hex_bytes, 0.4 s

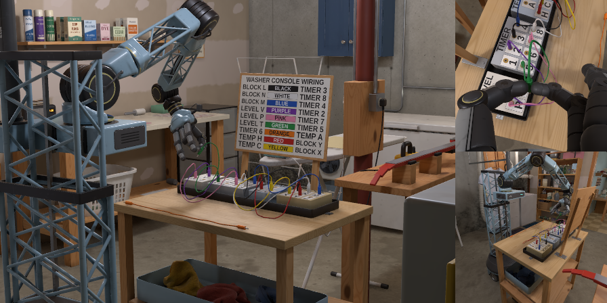R -112 426 2618, 50 81 -32, -46 -7 -89, 4, tips 0 -17 159, 30 94 177, 0 10 160, -30 94 177. Base. Camera 607, 0 16 99, 100 1 0

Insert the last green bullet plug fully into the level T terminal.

6BE6B49D6833ABC8F0FFF80080080080080080080080B80C800800800800800800
